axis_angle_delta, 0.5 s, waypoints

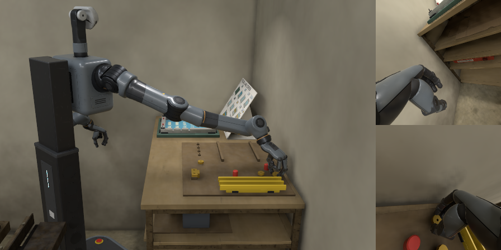R 465 -815 908, 0 0 -100, 4 -100 0, 21, tips 17 27 123, 25 63 125, 6 65 124, -13 40 66. L 290 261 788, 1 0 -100, -100 0 -1, 30, tips 17 -24 124, 26 -70 125, 6 -70 125, -13 -41 66. Base. Camera -865 -1546 1597, 69 65 -31, 69 -72 1

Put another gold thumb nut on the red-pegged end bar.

right position: 0.0 0.1 0.1; gripper: 0.4; thumb: 0.1 1.2 -0.3; index: -0.1 -0.6 -0.2; middle: 0.0 -0.5 -0.2; ring: 0.0 0.0 -0.3
left position: 0.0 0.0 0.1; rotation: 0.03 0.42 -0.91 0.4; gripper: 2.9; thumb: 0.0 0.0 0.0; index: 0.0 0.1 0.0; middle: 0.0 0.0 0.0; ring: 0.0 0.0 -0.1
base: 0.0 0.0 0.0
